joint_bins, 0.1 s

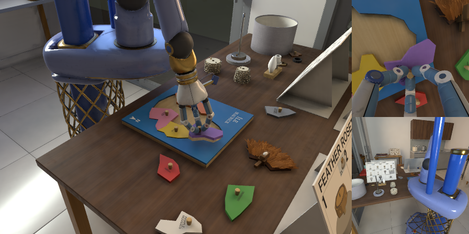R joints 70 39 17 126 -19 4 37, 333 -324 78, 26 -11 -96, 21 -96 17, 8, tips 0 -12 145, 10 5 146, -11 6 146. Torso joints 591. Base. Camera 369 -1007 602, -13 80 -58, 99 15 0

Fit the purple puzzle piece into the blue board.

127 131 127 129 127 125 126 0 128 128 128 128 128 128 128 128 128 128 128 128 128
